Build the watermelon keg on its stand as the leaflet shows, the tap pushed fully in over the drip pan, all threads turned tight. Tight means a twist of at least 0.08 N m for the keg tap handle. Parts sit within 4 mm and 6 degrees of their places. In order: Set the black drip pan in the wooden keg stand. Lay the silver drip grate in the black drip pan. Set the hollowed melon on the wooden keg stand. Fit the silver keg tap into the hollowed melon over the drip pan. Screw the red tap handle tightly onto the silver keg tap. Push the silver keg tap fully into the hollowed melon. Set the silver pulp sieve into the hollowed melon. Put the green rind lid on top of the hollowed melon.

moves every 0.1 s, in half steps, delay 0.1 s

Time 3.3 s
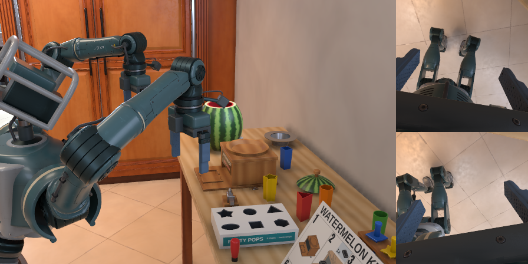C519 R493604482501600500556499417110e451576426 L452600563500600500557500418110e385560594

hold
R500496500 L500496500
R500486500e500486500 L500486500e500486500
R500474500e500472500 L500474500e500472500
R500462500e500460500 L500462500e500460500
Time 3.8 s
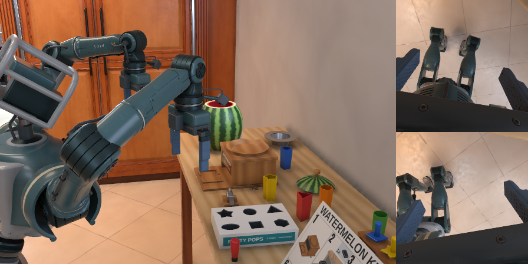C519 R493602482501600500556499417110e450575426 L452598563500600500557500418110e385559594

R500452500e499456502 L500452500e501458498
R500446500e498452504 L500446500e501456498
R500450500e499454502 L500450500e501456498
R500454500e500456500 L500454500e500456500
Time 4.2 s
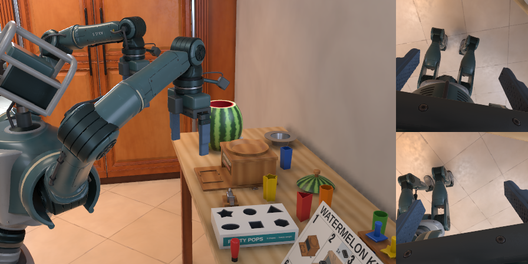C519 R493592482501600500556499417110e450566426 L452588563500600500557500418110e385551594

R500458500e500458500 L500458500e500456500
R500458500e500458500 L500458500e500458500
R500460500e501458498 L500460500e500458500
R500460500e501460498 L500460500e500458500
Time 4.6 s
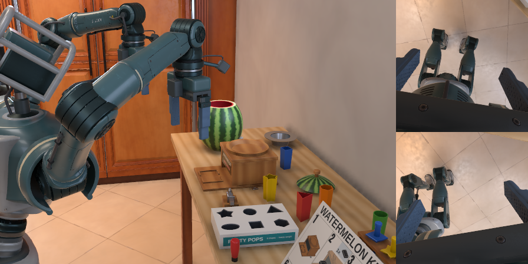C519 R493583482501600500556499417110e450557426 L452579563500600500557500418110e385542594

R500458500e500458500 L500458500e500458500
R500458500e500456500 L500458500e500458500
R500458500e500458500 L500458500e500458500
R500458500e500458500 L500460500e500458500
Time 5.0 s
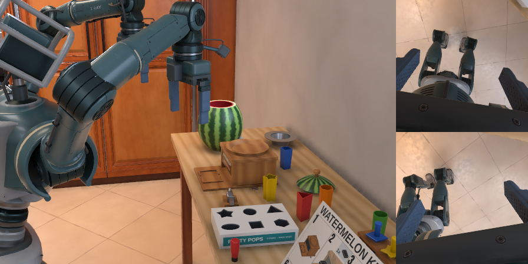C519 R493574482501600500556499417110e450548426 L452570563500600500557500418110e385533594

R500460500e500458500 L500460500e500458500
R500468500e502462496 L500466500e501460503
R500478500e502470495 L500476500e500464504
R500490500
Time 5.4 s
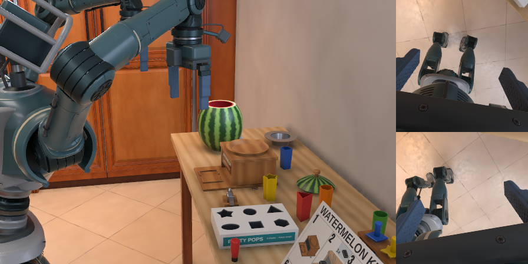C519 R493566482501600500556499417110e450539426 L452562563500600500557500418110e385524594

hold
hold
hold
hold
hold
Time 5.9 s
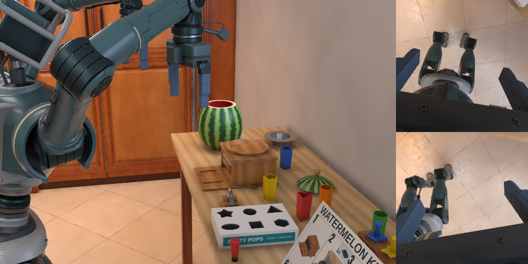C519 R493566482501600500556499417110e451538426 L452562563500600500557500418110e385522594

R501500498
R502500495502504501500
R506500487504508500500
R508502482504510500500
R511504476507514499500e490512482
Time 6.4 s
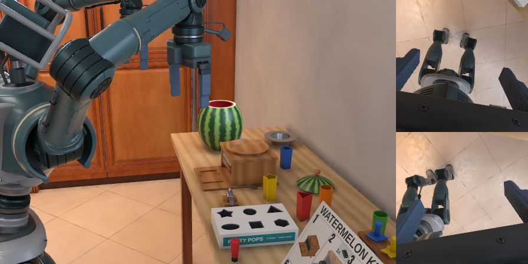C519 R493566481501600501554501416110e450539425 L452562563500600500557500418110e385522594

R513506471509518500500e488516479
R514508465511520500500e487522475
R517512462513522501500e491528472
R519516458513524501500e492532470
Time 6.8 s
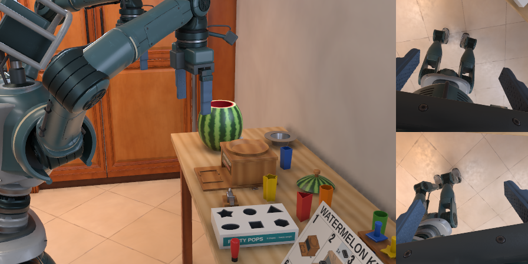C519 R496567475501600507544506410110e448542420 L452562563500600500557500418110e385522594

R520522456514526504500e493536468
R520526456515528505500e493542468
R522532457516530507500e495548467
R524538461518530508500e499552469
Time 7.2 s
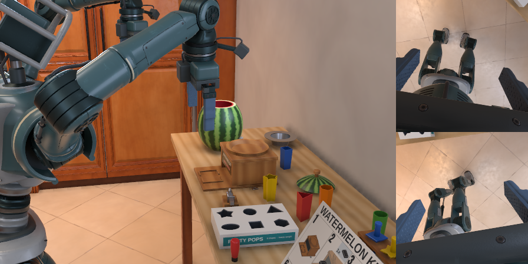C519 R500571466501598518526517405110e447550413 L452562563500600500557500418110e385522594

R525544463517530510500e502556472
R526550472519528511500e506560476
R527556479518526513500e512566479
R527560488518524515500e518566484
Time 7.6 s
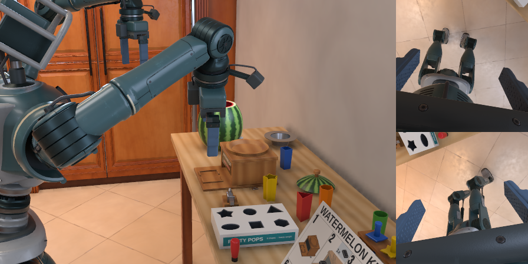C519 R505580458499595531504531405110e447562407 L452562563500600500557500418110e385522594

R529562500515524516500e523560493
R529564513512522517500e529558500
R529562524511518518500e537558506
R528558535510514518500e543552513
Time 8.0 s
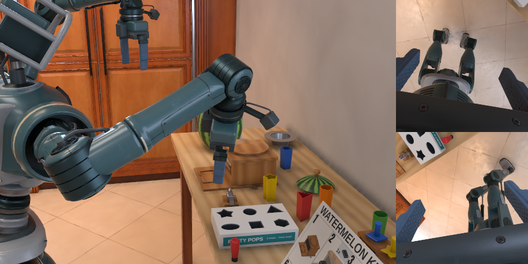C519 R511594458495590542484541410110e452575405 L452562563500600500557500418110e385522594

R530556546506512516500e547548517
R527552556502512516500e549542522
R527542563499510513500e550528531
R525538566495508511500e550522536
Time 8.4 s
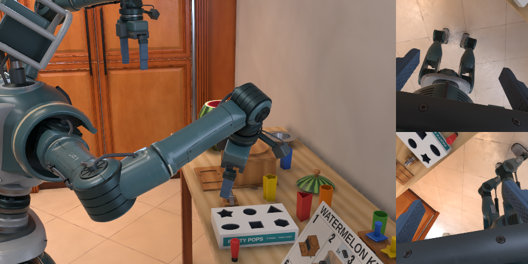C519 R517605467489587548470543415110e461585409 L452562563500600500557500418110e385522594

R525530571494506508500e552512541 Le501498498
R523522570490506507500e550502545
R523512570486506502500e549486546 Le500500500
R522510567482508501500e546476549
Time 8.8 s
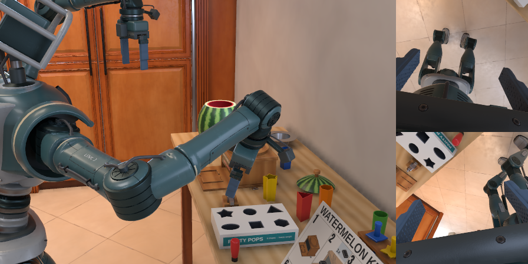C519 R522612480485588545463537415110e471588417 L452562563500600500557500418110e385522594

R520502557479508497500e538468546
R518500548476510496500e531462543
R518496537475512493500e526458540
R517494525475514493500e520456538
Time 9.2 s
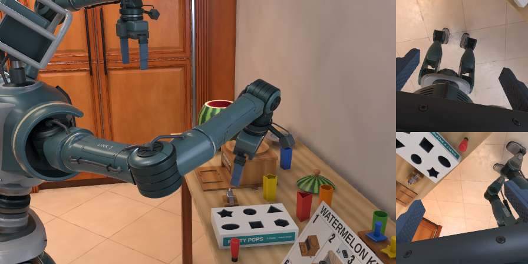C519 R526613493488594532458524413110e480582427 L452562563500600500557500418110e385522594

R515494516473516492500e515452535
R515494505474518490500e508452530
R515492496474518490500e502450525
R515492487474520490500e500452524
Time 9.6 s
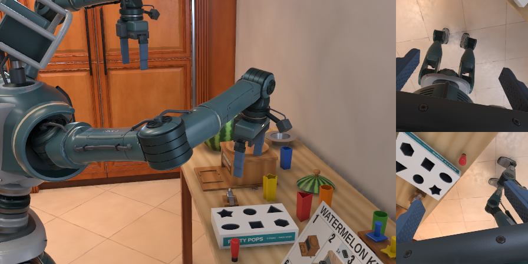C519 R530612497496599515449510415110e483572434 L452562563500600500557500418110e385522594

R515488481474520488500e498454523
R515486476474520488500e494458519
R514482473477520487500e492458518
R514482473481520489500e490462513
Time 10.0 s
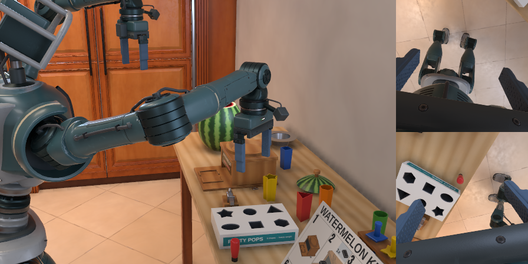C519 R533609493504600496437499422110e483563439 L452562563500600500557500418110e385522594

R513480471483518488500e491466511
R513480471483518488500e489468510
R510482474485516489500e490472508
R508484477489514491500e490476507
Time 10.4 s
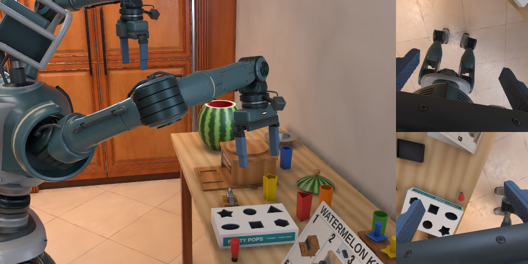C519 R536605487511598482427495432110e481555441 L452562563500600500557500418110e385522594

R506486481492510494500e491482505
R505488485494508495500e493486506
R503490488495506496500e494488504
R503494493497504497500e497494501
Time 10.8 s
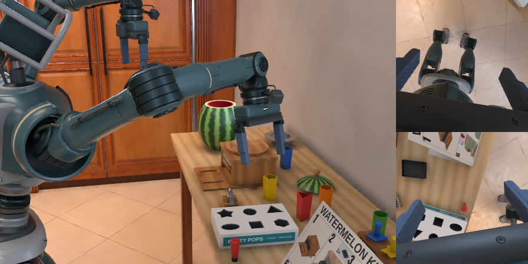C519 R537602483514596474421495439110e479551442 L452562563500600500557500418110e385522594

hold
hold
hold
hold
B502501500
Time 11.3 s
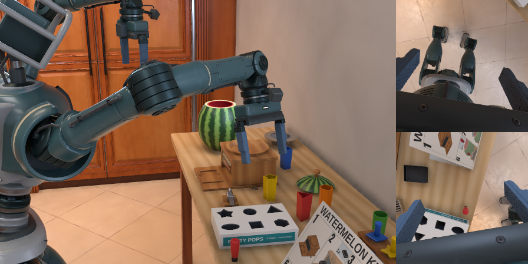C519 R538601482515595473420495440110e478550443 L452562563500600500557500418110e385522594

B507505498
B515510496
B524515494
R500500504 B532520492
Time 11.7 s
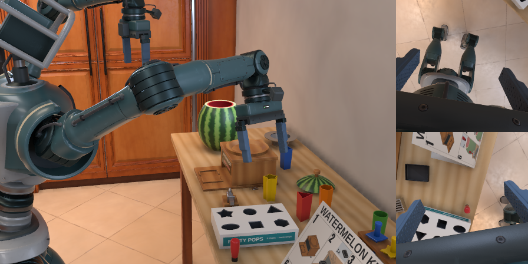C519 R539601485515595473420496441110e479550445 L454562567500600500556500417110e387522597

B540525490
B546529488
B550532487
B554534487
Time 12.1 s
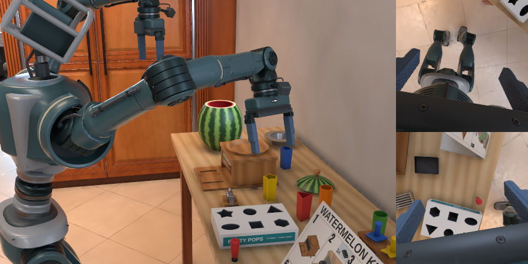C519 R546601499514595472418496443110e485550459 L464562583500600500553500415110e397522614

B557536486
B559537485
B560537485
B559536485
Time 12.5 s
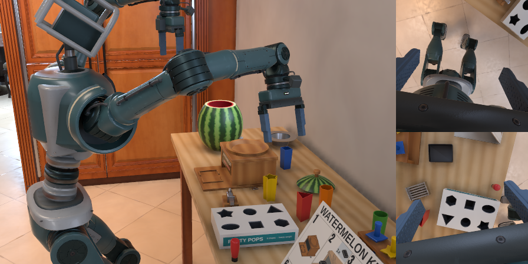C519 R557601518513595472416496447110e494550480 L478562605500600500550500413110e412522638

B557536486
B554534486
B550531487
B545528489
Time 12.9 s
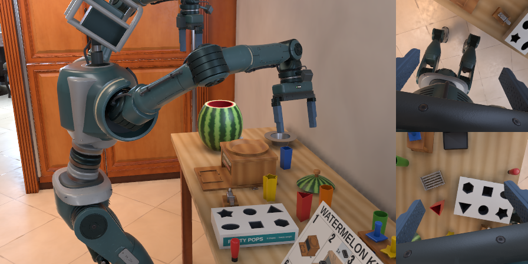C519 R569601536512595471413495450110e504550501 L493562626500600500546500411110e429522662

B537524491
B531520492
B523515494
B515510496
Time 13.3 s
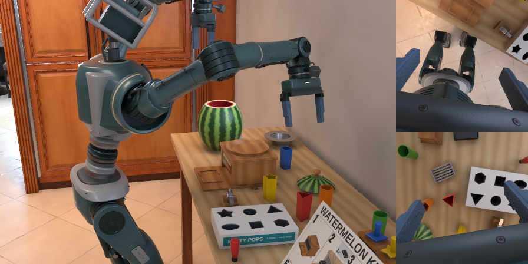C519 R577601547511595471412495452110e512550515 L504562640500600500544500410110e441522679

hold
hold
hold
hold
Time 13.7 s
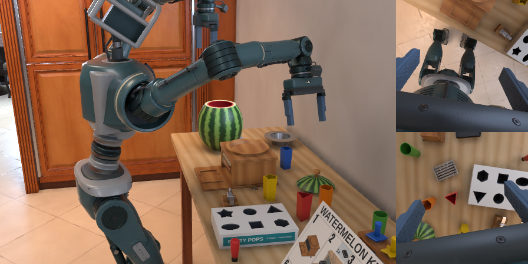C519 R578601549511595471412495453110e513550518 L505562641500600500543500410110e444522682

hold
hold
hold
R504536478500502500500e506536477 L502518530502470501491
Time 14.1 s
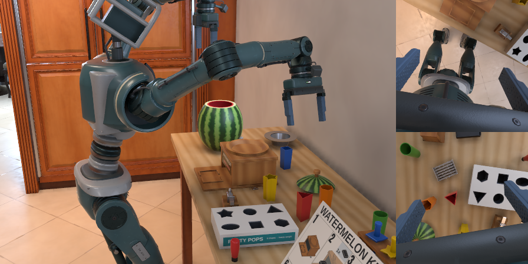C519 R578601549511595471412495453110e513550518 L505562642500600500543500410110e444522682

R508572458501504498500e510570457 L505536562503442503481
R511594445501504498500e506588448 L507544579505426504500
R513590447499504498500e502582457 L506542576505426504486e490508537
R509590444499504498500e498578462 L505542578506426502500e497516549
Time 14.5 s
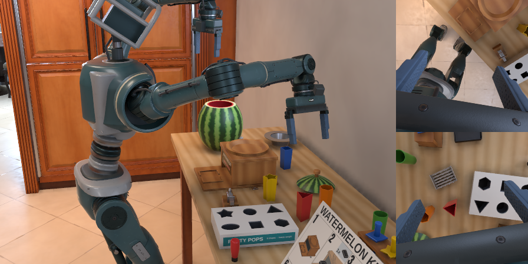C519 R580615540511595471411496455110e514562511 L506569654498600502575503434087e441522686

R509590446501504498500e493574467 L507544579506426500491e499520548
R511590447501504498500e491566473 L507544579508426500500e499520541
R511588445499504498500 L506542576508428500490e501522542
R511588445499504498500 L506542576508428500500e502526544
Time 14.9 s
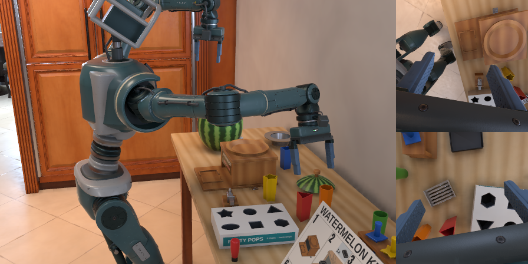C519 R581634529511595470409497458110e514577504 L507578670495600505598506481069e441526695

R511588447501504498500 L507542579508426500496e500524537
R511588447501506498500 L508542577509428498500e500524535
R509588446e497532495 L506542574509428496500e501530540
R509588446499504496500e499534496 L506544576511426497500e503532540
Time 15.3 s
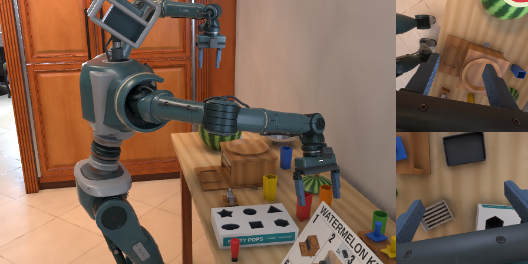C519 R584653518511594469408498461110e513582502 L508587686492599508594505533060e441531703

R509588446499504496500 L505544578511426497500e506536539
R513588447501504496500 L507542577511428497500e506538539
R510582451501504498500 L507540572509432496500e505536533
R505552468 L504524547507456498500e503520518
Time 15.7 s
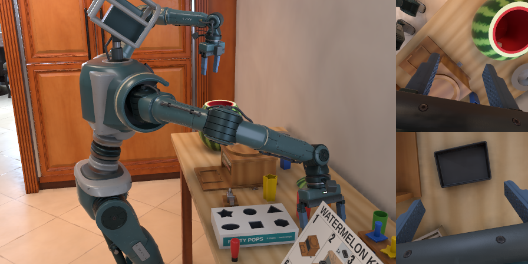C519 R586671506512594468407500464110e513588503 L509596702489599510565499576060e442538712

hold
L500498500
R500498500
hold
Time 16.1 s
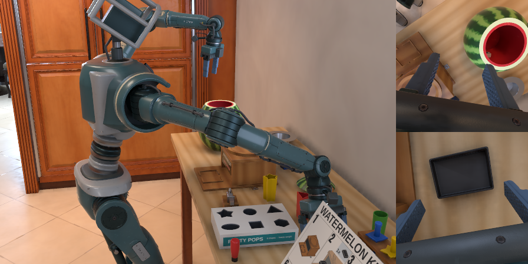C519 R586675503512594468406500465110e515590504 L509598706489599511555497584060e442541714

hold
R508518473498502499500
R515534448497504497500
R513546447497502497500
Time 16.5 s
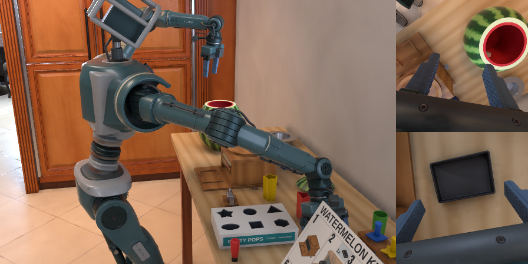C519 R587678500512594467406500466110e515591505 L509598706489599511555497584060e442541714

R509546467497500497500
R504546485
R501542496
R500528500
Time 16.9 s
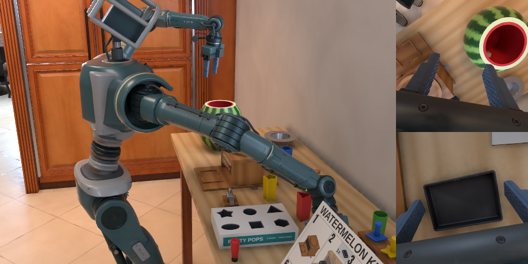C519 R589687494513593465406501466110e518595508 L509598706489599511555497584060e442541714

hold
hold
R500498500500502500497
hold
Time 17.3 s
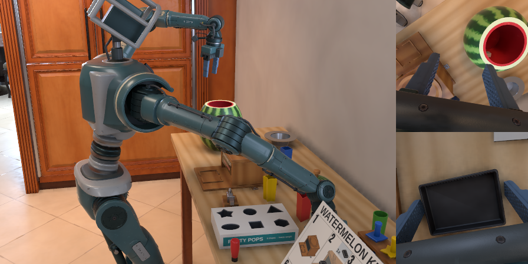C519 R589689494514593465406501466110e519597509 L509598706489599511555497584060e442541714

R500500500500500500500
R500500500500500500497
hold
R500500500500500500497
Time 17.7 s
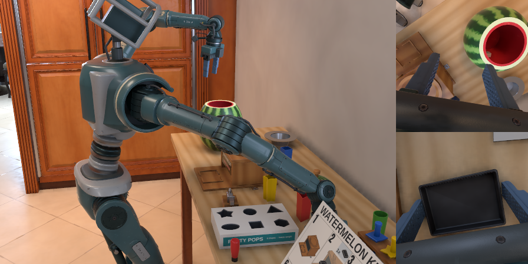C519 R589689494513593465406501467104e519597509 L509598706489599511555497584060e442541714

hold
R500500500500500500497
hold
R500500500500500500497
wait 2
R500488500 L499508510502484499500
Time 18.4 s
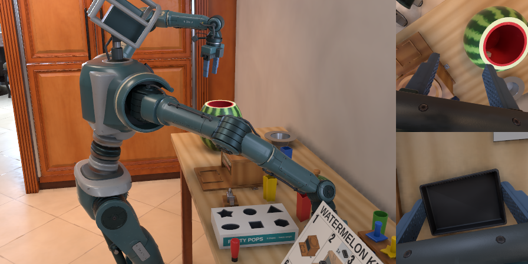C519 R589689494513593465406501466100e519597510 L509598706489599511555497584060e442541714

R500472500 L500516523502470499500e501512511
R500444500 L498522529502462499500e503522518
R498422506500498500500 L500522529504462499500e504518514
R495406524501490502500 L499522527504462499500e504512509
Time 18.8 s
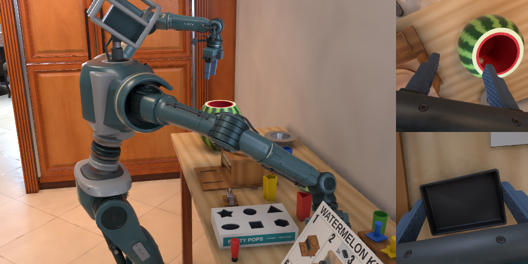C519 R589681494513593465406501466100e517594507 L509602710487599510536495593060e442543716

R491402545503482505500 L501520527504462499500e503516511
R487406561503478505500 L500522529504462499500e502522515
R483410568503478503500 L500520529505462497500e503518513
R475418576503478503500 L498520529507462498500
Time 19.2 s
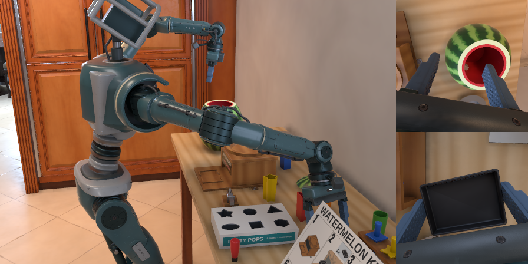C519 R587662504515594469411500455100e511588500 L509606716485598510509491599060e443547719

R466432584503478505500 L499520527506462500500e504516509
R456460591503478505500 L501522527506464500500e504524514
R448486596503478503500 L501522527504464499500
R439508597503478503500 L501520527505462497500
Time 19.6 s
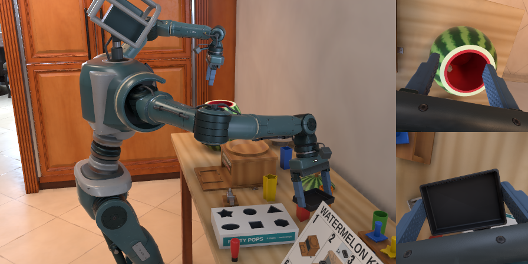C519 R579650521518595474419499441100e507586497 L509610721483598510483487598060e444550721

R434518596503478503500 L499520527507462498500
R430520595503476505500 L500522529506462500500e505516505
R430514595503476503500 L500522529506462500500e506524510
R430508595503478503500 L500520529506464500500e506522510
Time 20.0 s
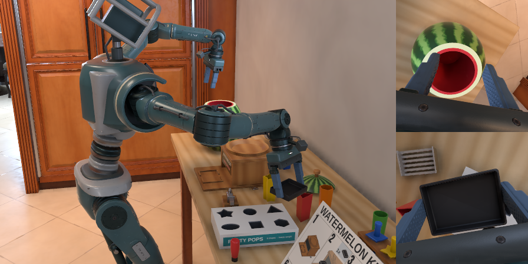C519 R566652541521595478430499428100e507587497 L509615727481598509456483588060e445553722

R430504595503478503500 L499520527508464500500
R428500594501476502500 L501520527509462498500
R428498592502476501500 L501522525507462498500
R428496592502478501500 L501522527506462500500e506524508
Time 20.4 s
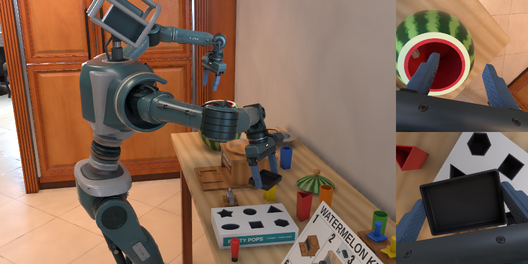C519 R552653561523596483443499418100e511586501 L509619733479597509434479573060e446557724

R428494592502478501500 L498522529508464500500e506526508
R429492590501476502500 L500522529508464500500
R429492590501476502500 L501520527509462498500
R429492590502478501500 L501520527509462498500
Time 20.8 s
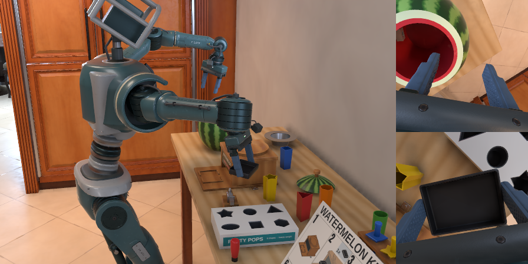C519 R537652580525596488458500409100e521583512 L509623739477597509418476551060e447561725

R431494591502478499500 L499520525508466500500
R433498591502476499500e546486609 L500514516504480501500
R435502592500476500500 L500504506502492501500
R436508596500478500500
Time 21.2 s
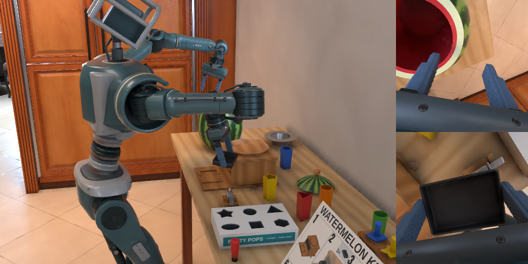C519 R523651600528596493473501404100e532581532 L509627743475597508409474533060e449564725

R439514597501478498500
R446526597501476498500
R450536596501476498500
R461550595501478498500
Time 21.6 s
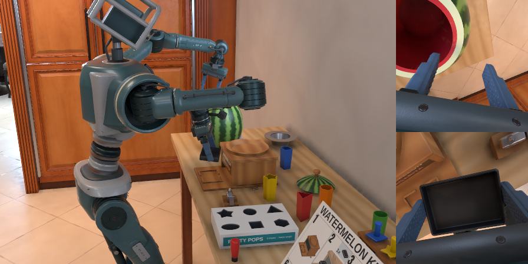C519 R511655620530595497489501401100e537582560 L509626743475596509409474532060e449564724

R471562589501478496500
R483576584501476496500
R495586576501476496500
R511594563501476496500
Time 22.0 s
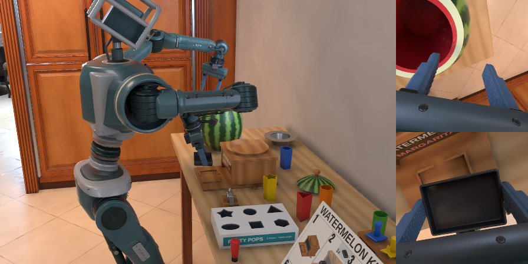C519 R505668638532595502505500400100e534591581 L509626743475597509409474532060e449564724

R517592550501478496500
R515562529501486496500
R507524510
hold
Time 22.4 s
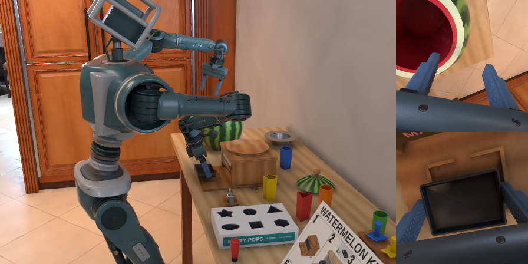C519 R507684647534594506517500402100e530601590 L509627743475596509409474532060e449564724

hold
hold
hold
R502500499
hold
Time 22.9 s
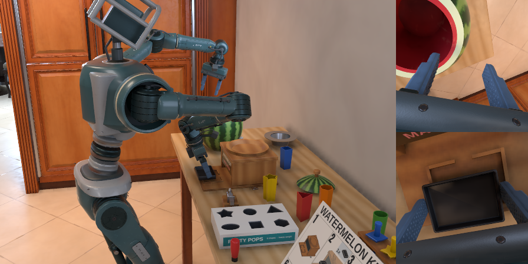C519 R508684647534594506517500402099e530601590 L509626743475597509409474532060e449564724

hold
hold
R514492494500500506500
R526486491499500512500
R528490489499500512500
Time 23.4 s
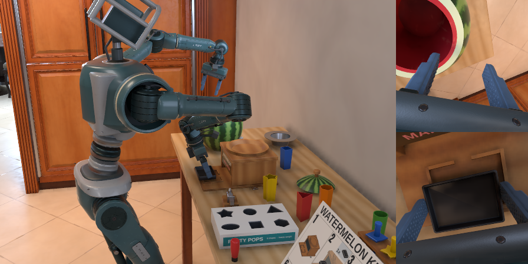C519 R509683647533594506517501402099e531600588 L509627743475597509409474532060e449564724

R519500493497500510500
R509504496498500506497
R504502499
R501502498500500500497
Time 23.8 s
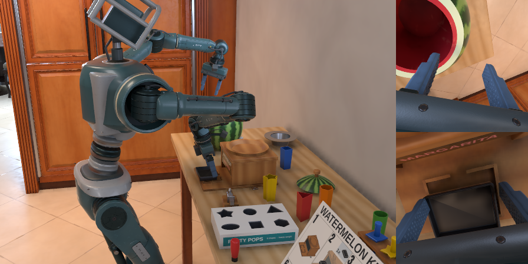C519 R513682645526596505517501402094e533599583 L509626743475597509409474532060e449564724

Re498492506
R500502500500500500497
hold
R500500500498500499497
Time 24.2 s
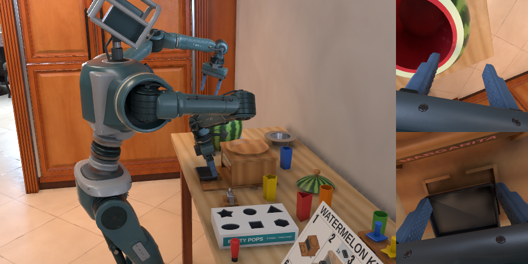C519 R513682645526596506517501402088e533598583 L509626743475597509409474533060e450563724

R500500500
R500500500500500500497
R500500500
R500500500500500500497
